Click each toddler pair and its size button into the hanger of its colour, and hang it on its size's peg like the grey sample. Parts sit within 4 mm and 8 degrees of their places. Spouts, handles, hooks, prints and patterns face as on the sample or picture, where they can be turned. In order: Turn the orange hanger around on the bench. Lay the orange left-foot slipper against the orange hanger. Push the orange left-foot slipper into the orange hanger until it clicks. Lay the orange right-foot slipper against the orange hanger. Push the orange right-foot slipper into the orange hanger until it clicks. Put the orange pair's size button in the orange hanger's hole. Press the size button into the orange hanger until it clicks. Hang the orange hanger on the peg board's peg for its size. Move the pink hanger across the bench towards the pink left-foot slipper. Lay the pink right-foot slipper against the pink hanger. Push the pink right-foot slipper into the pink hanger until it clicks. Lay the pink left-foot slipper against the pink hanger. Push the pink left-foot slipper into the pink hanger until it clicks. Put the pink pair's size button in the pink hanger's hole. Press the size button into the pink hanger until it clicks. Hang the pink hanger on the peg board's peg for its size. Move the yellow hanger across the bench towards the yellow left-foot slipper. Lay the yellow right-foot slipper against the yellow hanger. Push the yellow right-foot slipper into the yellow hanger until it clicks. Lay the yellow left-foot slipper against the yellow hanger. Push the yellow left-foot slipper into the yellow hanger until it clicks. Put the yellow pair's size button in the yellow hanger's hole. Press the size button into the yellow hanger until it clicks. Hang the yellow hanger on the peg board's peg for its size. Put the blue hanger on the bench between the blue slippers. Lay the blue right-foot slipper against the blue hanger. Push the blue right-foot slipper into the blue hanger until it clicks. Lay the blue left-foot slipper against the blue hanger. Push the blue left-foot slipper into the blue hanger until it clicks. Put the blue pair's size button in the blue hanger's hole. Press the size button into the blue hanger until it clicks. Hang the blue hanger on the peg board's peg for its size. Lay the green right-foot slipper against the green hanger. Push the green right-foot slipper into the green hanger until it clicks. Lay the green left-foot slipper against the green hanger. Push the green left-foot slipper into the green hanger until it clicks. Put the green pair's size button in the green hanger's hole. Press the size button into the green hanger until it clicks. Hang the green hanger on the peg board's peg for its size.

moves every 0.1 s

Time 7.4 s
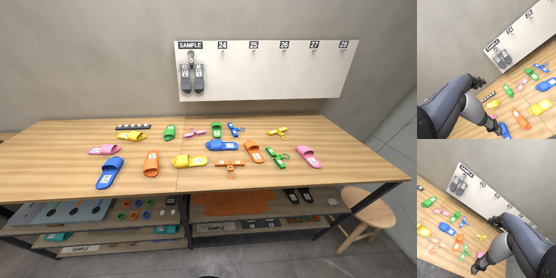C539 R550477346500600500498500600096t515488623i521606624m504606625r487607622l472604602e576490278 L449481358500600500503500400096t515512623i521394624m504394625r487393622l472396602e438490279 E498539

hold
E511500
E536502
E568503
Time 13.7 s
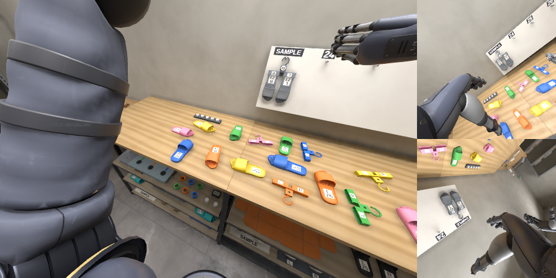C540 R593515347544497590416533542096t515488623i521606624m504606625r487607622l472604602e625554242 L520481366500600500453500412096t515512623i521394624m504394625r487393622l472396602e473489303 E528540

R465600499462489517500e497515505
R465592489463490516500e497514505
R469584482465492516500e498513502
R476576477465496517500e499513500
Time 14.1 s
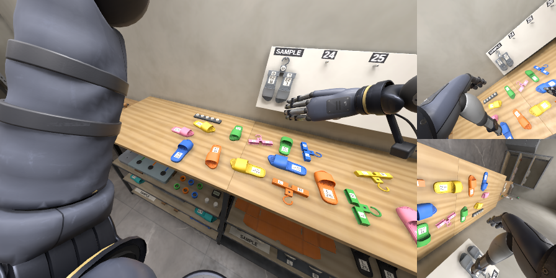C540 R579554344527548584405527515096t515488623i521606624m504606625r487607622l472604602e624561244 L520481366500600500453500412096t515512623i521394624m504394625r487393622l472396602e473489303 E528540

R485570474465501518500e500511498
R495563474465508518500e501507497
R505554477467514517500e503505493
R512543482472517514500e503502494
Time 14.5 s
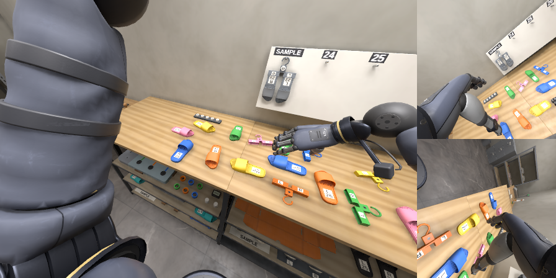C540 R574588330510591541401504515096t515488623i521606624m504606625r487607622l472604602e625565242 L520481366500600500453500412096t515512623i521394624m504394625r487393622l472396602e472489303 E528540

R515533486477517510500e503501494
R514525489482516508500e503500494
R512520491485514506500e503500494
R510516492488512505500e502500496
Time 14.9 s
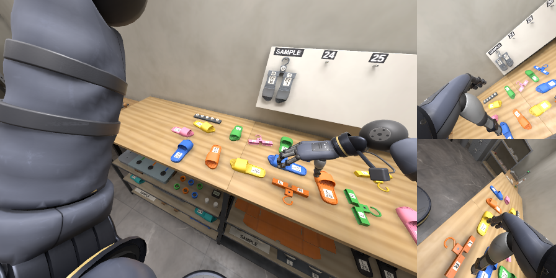C540 R579601324504599511407499538096t515488623i521606624m504606625r487607622l472604602e626565239 L520481366500600500453500412096t515512623i521394624m504394625r487393622l472396602e472489303 E528540

R508511494491509504500e502499496
R506508496494506502500
R504504498497504501500
hold
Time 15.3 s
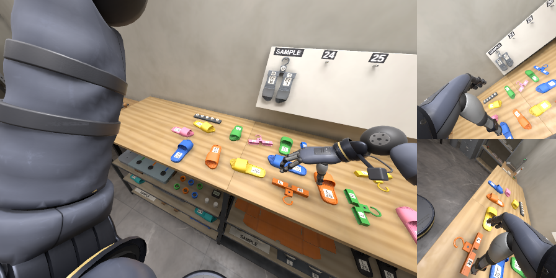C540 R582604322500600500412500548096t515488623i521606624m504606625r487607622l472604602e627565238 L520481366500600500453500412096t515512623i521394624m504394625r487393622l472396602e472489303 E528540

hold
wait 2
Li501500500r500507501l500501500
Li502500500m501500500r500533498l502518507
Lm502500500r502561474l505549500
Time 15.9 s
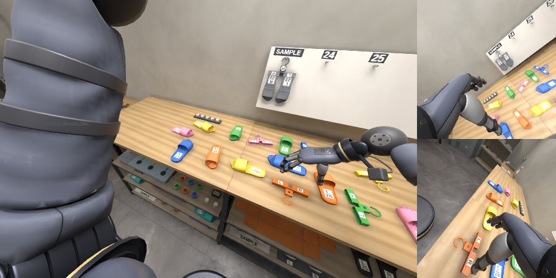C540 R582604322500600500412500548096t515488623i521606624m504606625r487607622l472604602e627565238 L520481366500600500453500412096t515512623i522395624m504394625r487398622l472397603e472489303 E528540

Li502500500r502554453l507562474
Lr504529452l505543454
Lr502507473l503514462
Lr500501492l501500481
